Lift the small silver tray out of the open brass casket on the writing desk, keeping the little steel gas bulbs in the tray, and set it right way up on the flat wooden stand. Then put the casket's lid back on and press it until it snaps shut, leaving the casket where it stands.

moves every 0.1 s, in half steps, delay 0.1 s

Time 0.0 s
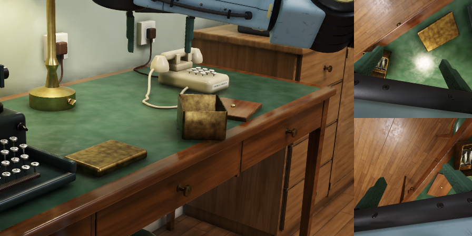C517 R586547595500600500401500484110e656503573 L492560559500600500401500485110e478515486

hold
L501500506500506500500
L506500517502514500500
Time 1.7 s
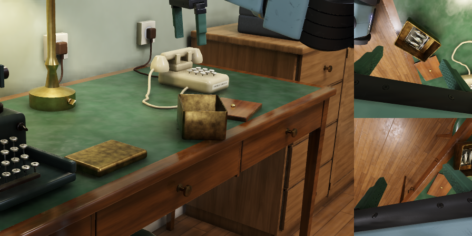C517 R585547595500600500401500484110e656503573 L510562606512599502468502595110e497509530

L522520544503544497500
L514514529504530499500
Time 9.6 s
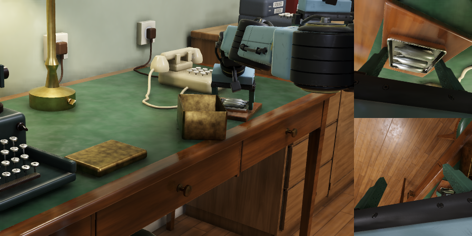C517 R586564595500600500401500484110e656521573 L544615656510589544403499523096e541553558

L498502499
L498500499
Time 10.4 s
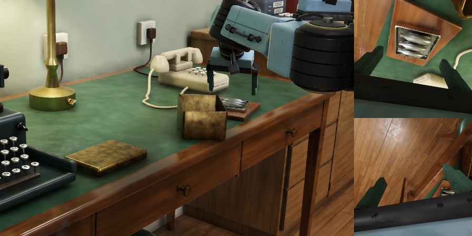C517 R586564595500600500401500484110e656521573 L538599648511590542404499528109e526538554

L437470415494510501500
R500500500 L434478412494508501500
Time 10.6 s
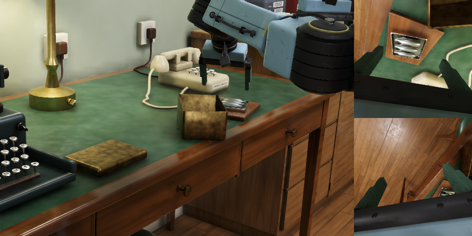C517 R586564595500600500401500484110e656521573 L531596639512591540405499531109e515532547

L433482410494508501500
L431484410494510501500
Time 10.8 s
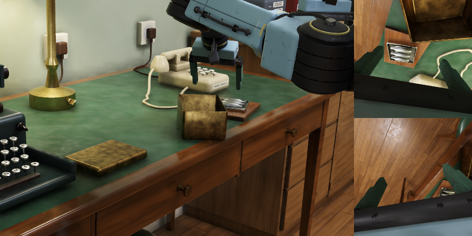C517 R586564595500600500401500484110e656521573 L526595632512592538406499533109e505529539

L431490408494510501500
L431492410494510501500e438490419
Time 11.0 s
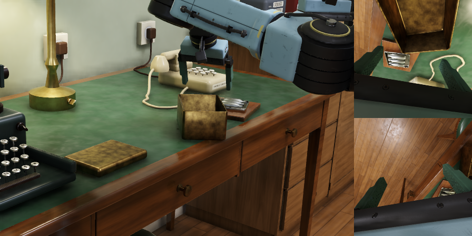C517 R586564595500600500401500484110e656521573 L518593622513592536407499536109e497528530

L431496410495510503500e446492419
L431500410495508503500
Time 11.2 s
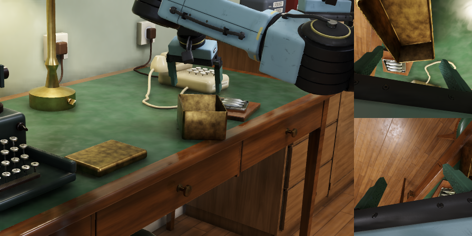C517 R586564595500600500401500484110e656521573 L511593612513593534408498540109e491527521

L429504409494508501500
L429506411494510501500
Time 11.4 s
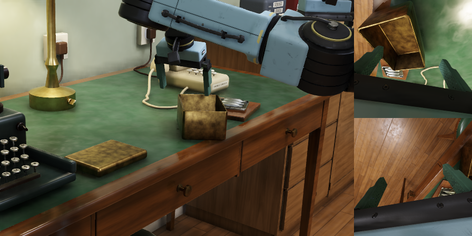C517 R586564595500600500401500484110e656521573 L504593602513594532409498542109e485529512

L431508410494510501500
L431508410494508501500
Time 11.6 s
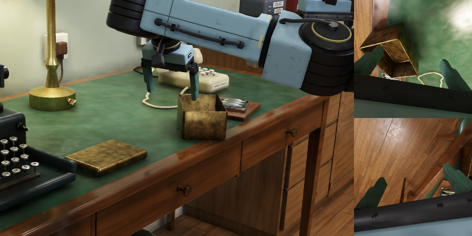C517 R586564595500600500401500484110e656521573 L495594590514594530411499546109e481531503

L431508410495508503500
L431508410495510503500
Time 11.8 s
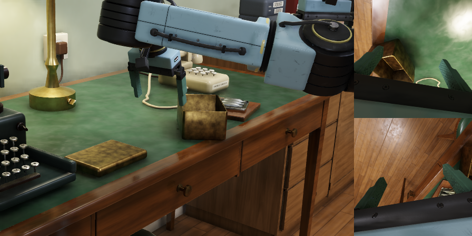C517 R586564595500600500401500484110e656521573 L487595580514595528413498549109e479535493

L431508410494508501500
L431506410494508501500
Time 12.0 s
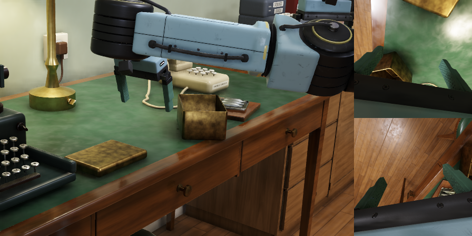C517 R586564595500600500401500484110e656521573 L482595573514595526414499551109e477538484

L431508410495508503500
L432508412495508503500
